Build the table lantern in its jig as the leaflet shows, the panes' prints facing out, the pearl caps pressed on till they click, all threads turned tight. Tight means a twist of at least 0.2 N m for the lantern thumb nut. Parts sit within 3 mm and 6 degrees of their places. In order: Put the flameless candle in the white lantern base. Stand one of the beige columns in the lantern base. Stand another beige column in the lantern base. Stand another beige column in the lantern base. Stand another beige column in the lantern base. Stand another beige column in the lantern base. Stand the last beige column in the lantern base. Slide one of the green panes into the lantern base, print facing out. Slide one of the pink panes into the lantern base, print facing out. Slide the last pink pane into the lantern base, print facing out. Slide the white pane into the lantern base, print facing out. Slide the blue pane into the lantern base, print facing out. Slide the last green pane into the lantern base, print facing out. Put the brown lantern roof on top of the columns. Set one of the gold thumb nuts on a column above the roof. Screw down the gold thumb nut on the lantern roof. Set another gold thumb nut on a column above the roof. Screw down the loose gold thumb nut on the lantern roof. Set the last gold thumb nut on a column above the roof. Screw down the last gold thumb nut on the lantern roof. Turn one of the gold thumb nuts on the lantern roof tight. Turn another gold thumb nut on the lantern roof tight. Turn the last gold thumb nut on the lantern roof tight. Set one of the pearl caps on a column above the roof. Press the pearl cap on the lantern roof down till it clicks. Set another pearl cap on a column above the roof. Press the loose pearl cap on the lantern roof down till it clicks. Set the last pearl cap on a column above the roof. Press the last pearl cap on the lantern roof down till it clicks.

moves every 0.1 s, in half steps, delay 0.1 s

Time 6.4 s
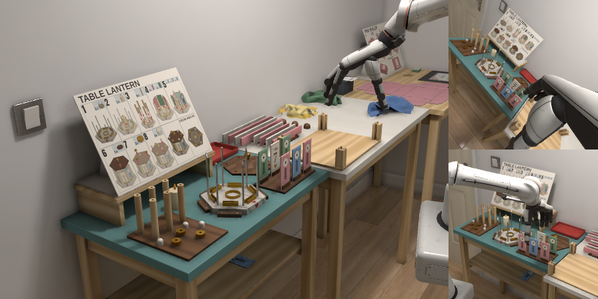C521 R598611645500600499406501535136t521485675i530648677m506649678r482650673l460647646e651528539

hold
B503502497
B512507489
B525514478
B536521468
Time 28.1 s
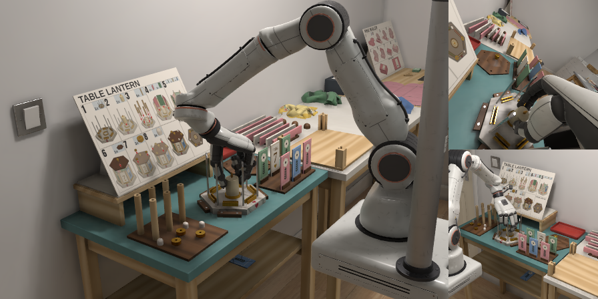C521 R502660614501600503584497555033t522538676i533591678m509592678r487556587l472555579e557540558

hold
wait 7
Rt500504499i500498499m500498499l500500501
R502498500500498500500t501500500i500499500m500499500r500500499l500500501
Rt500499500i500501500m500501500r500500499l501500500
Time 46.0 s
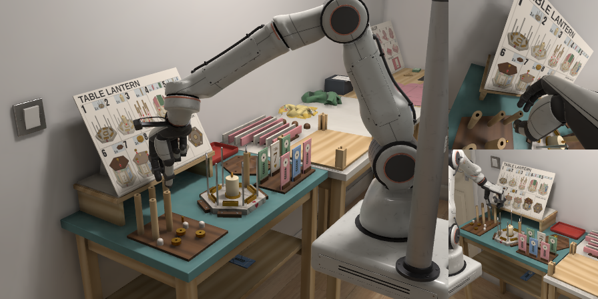C521 R456647587501600500459500591029t521542677i534592678m509591678r486557594l470555585e564535547

R504526502500498502500i500496500m500495500
R504514502t500504500i500496500m500495500
Rt500504500i500496500m500495500
R502498500500502500500t500504500i500496500m500495500
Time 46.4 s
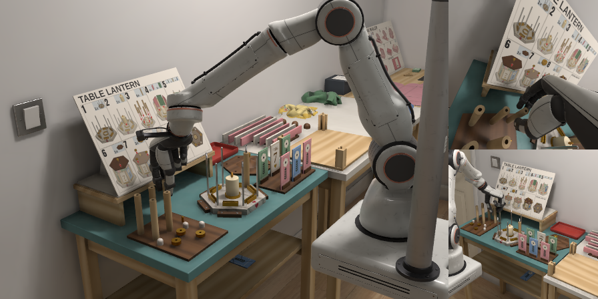C521 R456653587500600500457500590018t522546677i534587678m509585678r486557594l470555585e563536547

R502498500500504500500t500504500i500496500m500495500
Rt500504500i500496500m500495500
R502496500500502500500t500504500i500496500m500495500
R504498500500504500500t499499500i500495500m500500499
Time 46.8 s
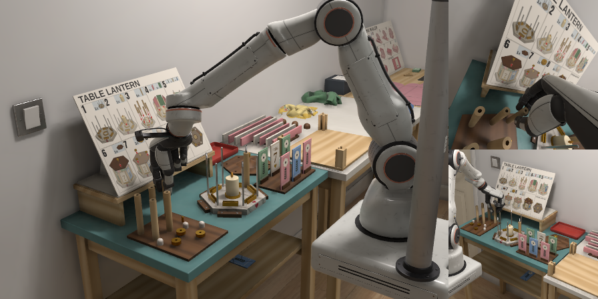C521 R456653587500600500459500591010t522550677i534583678m509580678r486557594l470555585e563536547

Rt500503499i499500500m500498499
Rt500507498i499499499m500497498r500500498l501501498
Rt501510498m500496499r500500496l501501496
R502498500t500508498i499497499r500500496
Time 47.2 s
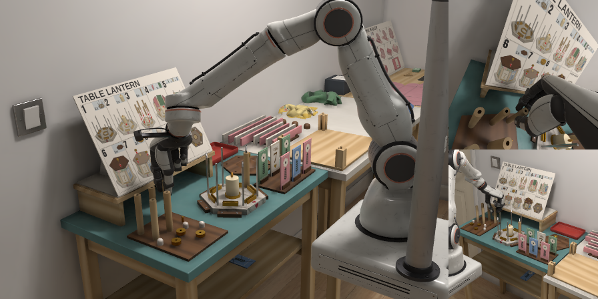C521 R456652587500600500461500592009t522550677i534582678m509579678r486557594l470555584e562536547

Rm499496498r500500496l501501496
Rm499495498r500500496l502499499
hold
Rl502499500
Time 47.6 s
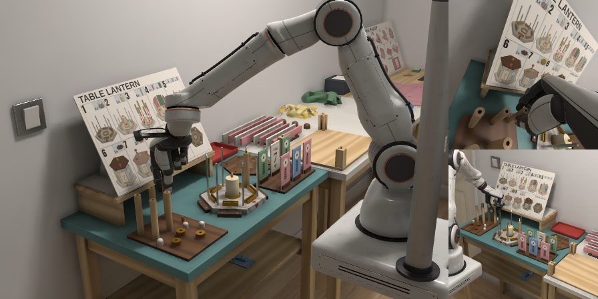C521 R456652587501600500461500592007t522552677i533582678m509579678r486557588l471556580e562536547

Rl502499500
Rm500496499
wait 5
R504470500
R504440500
R508412505
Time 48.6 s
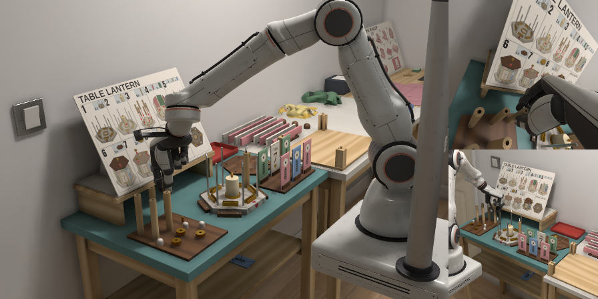C521 R456648587500600500461500592007t522551677i533582678m509578679r487557587l472555580e565535547

R513404511
R522402524
R532408534
R543418547
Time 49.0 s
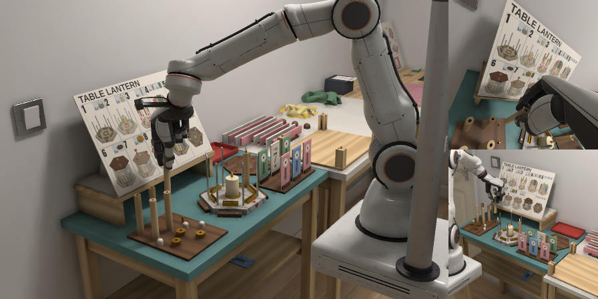C521 R458631590500600500461500592007t522552677i533582678m509578679r487557587l472555580e573532546

R552430558
R562444566
R565456571
R567462575
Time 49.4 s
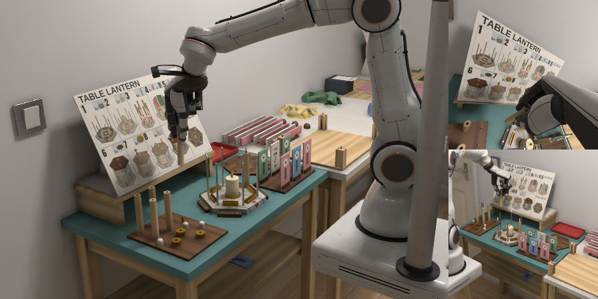C521 R469616601500600500461500592007t522552677i533582678m509578679r487557587l472555580e584529547

R569464575
R569466573
R567470575
R562492568
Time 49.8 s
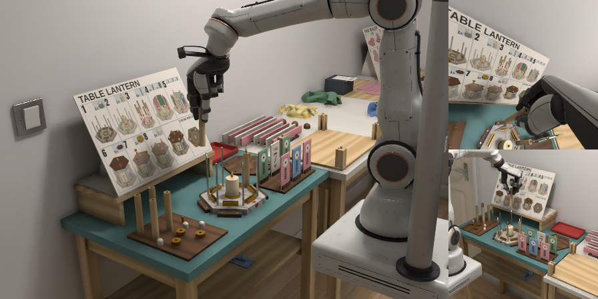C521 R484608618500600499460501592007t522552677i533582678m509578679r487557587l472555580e594528545

R554516560
R536534536
R515538515
R504528502
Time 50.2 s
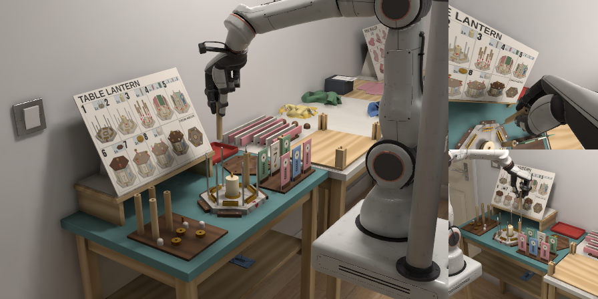C521 R494610630500600499460501592007t522552677i533582678m509578679r487557587l472555580e596528545

hold
hold
hold
hold
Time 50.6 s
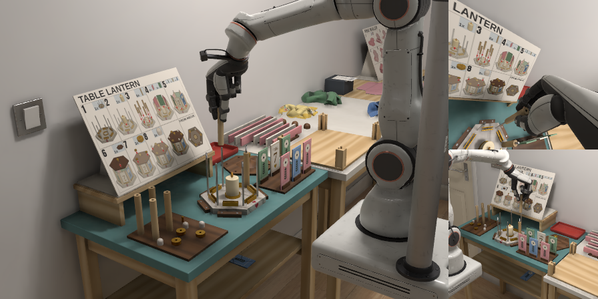C521 R495614630501600500461501592007t522552677i533582678m509578679r487557587l472555580e596528545

hold
R500498498
hold
hold
hold
R502500500
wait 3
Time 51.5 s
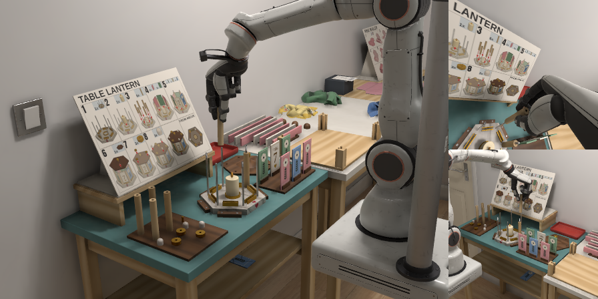C521 R495614630501600500461501592007t522552677i533582678m509578679r487557587l472555580e596528545

hold
R502500500502500500500
R502504498506500498500
R502508496508500497500
R502508498
R502508500
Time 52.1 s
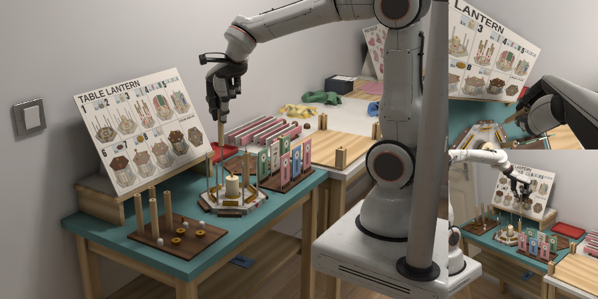C521 R495615630502600503461498592007t522552677i533582678m509578679r487557587l472555580e596528545

R502506500
R502506500
R502506500
R502508500
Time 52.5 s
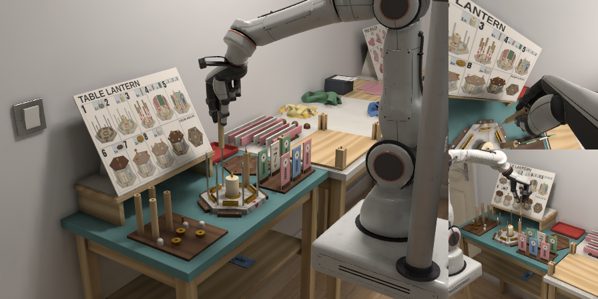C521 R495617630502600504461497592007t522552677i533582678m509578679r487557587l472555580e596528545

R502506500
hold
hold
R502530498
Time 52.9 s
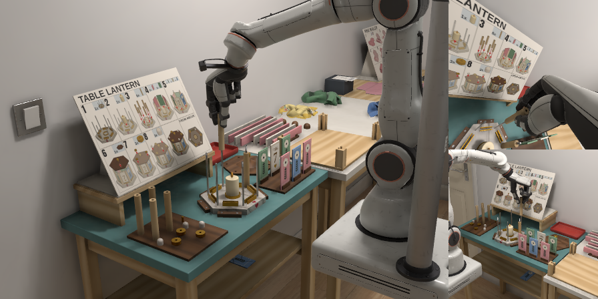C521 R495618630502600504461497592007t522552677i533582678m509578679r487557587l472555580e595528545

R500562498
R500588500
R502594500
R502594500
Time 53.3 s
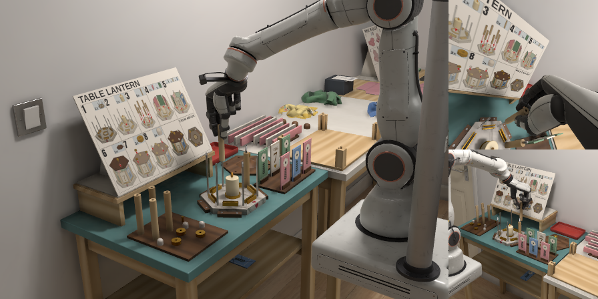C521 R495630630503600504461498592007t522552677i533582678m509578679r487557587l472555580e592528547

R502582498
R502558498
R502534498
R502514500
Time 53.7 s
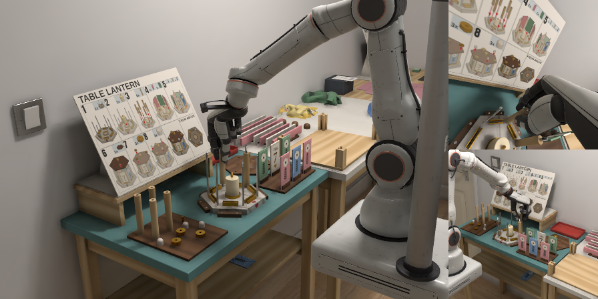C521 R495648630502600503460498592007t522552677i533582678m509578679r487557587l472555580e584530552

hold
hold
R502500500500502500500t500505499i500498500m500497499l500499501
Rt500502500i500499500m500499500l500500501
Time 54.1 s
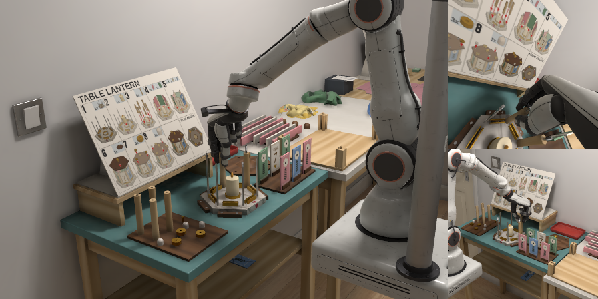C521 R495650630502600504461497592007t522552677i533582678m509578679r487557587l472555580e584530552

R502500500500502500500t500499500i500501500m500501500l500501500
R502500500500504500500t500499500i500502500m500501500l501501499
Rt500498500i500502500m500502500
R502494498500502500500t500498500i500503500m500503500
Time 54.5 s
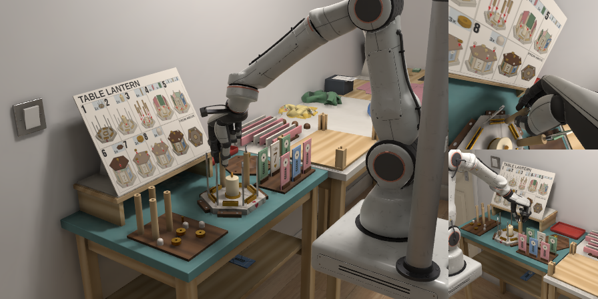C521 R495650630502600504463497593010t522550677i533583678m509579679r486557587l471555580e584530552

R502468498t500495500i500505500m500507500r500500501l500500501
R500438500t500490499i500510499m500513499r500500503l500500502
R500414500t500489499i500511499m500514499r499501504l500499503
R498406494t500492500i500507500r499500503
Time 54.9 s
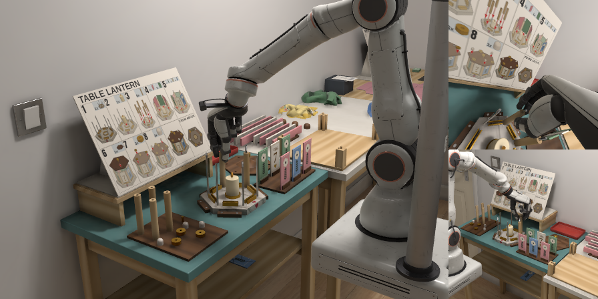C521 R495643630502600504464497593022t522545677i533589678m509587679r487557588l471555580e587529550

R484426467500504500500m500504500r499500503l500500502
R466458436498510500500r500500503
R451492417498512500500r500500503l500501501
R446510408498514500500l500501501
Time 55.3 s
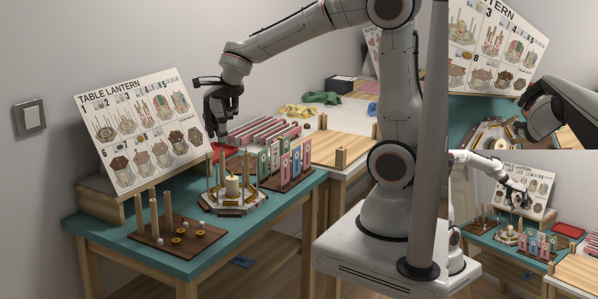C521 R491628623502600504467497594038t521537677i534596678m509597678r486557592l470554583e592528546

R446518406496514500500
R446518406496512500500
R446518406496512502500
R446518404496514502500
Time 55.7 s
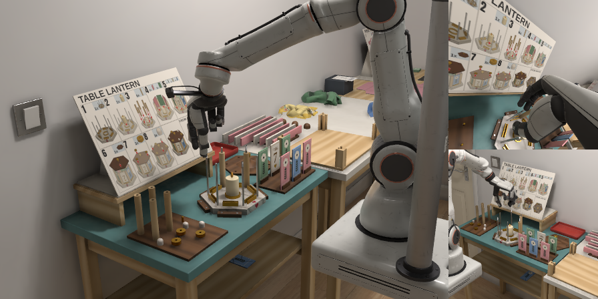C521 R478631601501600503478497598039t521537677i533596678m509597678r486557594l470555584e582530546

R448518404496514502500
R448518406496512500500
R448518408496512500500
R452520413496512502500
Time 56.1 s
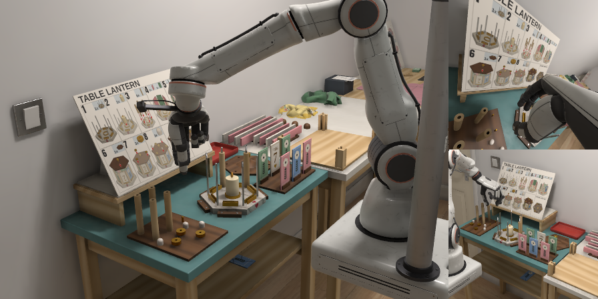C521 R467634582501600502488498599039t521537677i533596678m509597678r486557594l470555584e572532544

R466526438496508502500
R482530465
R493520485498502500500
hold
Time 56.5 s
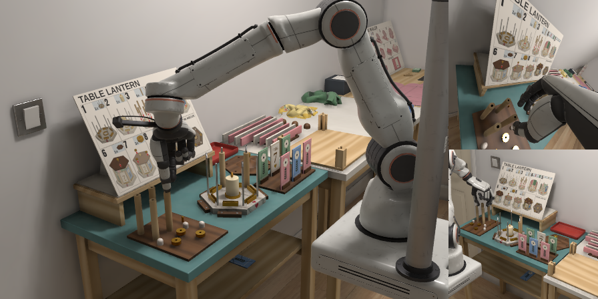C521 R459640568501600501494499600038t521537677i533596678m509597678r486557594l470555584e562536540

R502498500498500502500
R504498502
hold
hold
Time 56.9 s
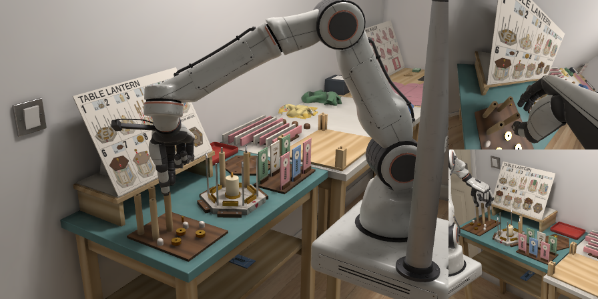C521 R459641568500600500495500600038t521537677i533596678m509597678r486557594l470555584e561537540

hold
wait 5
R502514500500498500500t500506500i500495500m500495500
R502530500
R502538500500498500500t500506500i500495500m500495500
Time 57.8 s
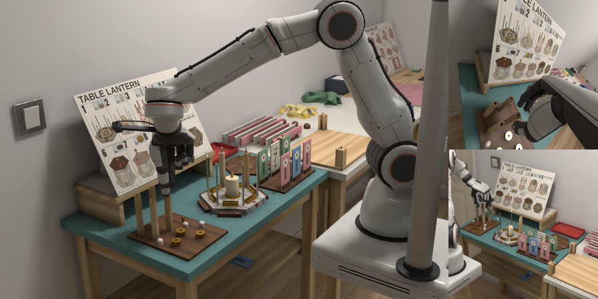C521 R459644568501600500494500600030t522541677i534592678m509593678r486557594l470555584e560537540

R502536500500496500500t500505500i500495500m500495500
R502534500t500505500i500495500m500495500
R504528502500498502500t500505500i500495500m500495500
R504514502500500502500t500505500i500494500m500495500
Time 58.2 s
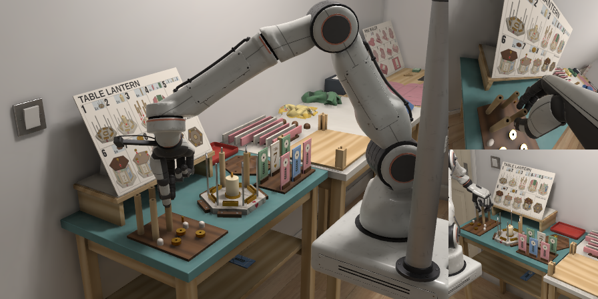C521 R459652568501600500492500600018t522547677i534586678m509587678r486557594l470555584e557538540

Rt500505500i500495500m500495500
R502498500500502500500t500505500i500494500m500495500
R502498500500504500500t499505500i500494500m500495500
Rt500503499i500498499m500499499
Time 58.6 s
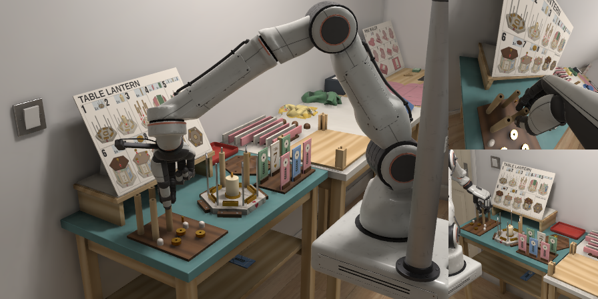C521 R459652568500600500494500600009t521551678i534581679m509582679r486557594l470555584e557539540

R502498500500502500500t501507497i499498498m500498498r500500498l501500499
Rt502510496i499497498m500497498r500500496l501501496
Rt502510496i499495498m500496498r500500496
Rt502509497r500500496l501501496
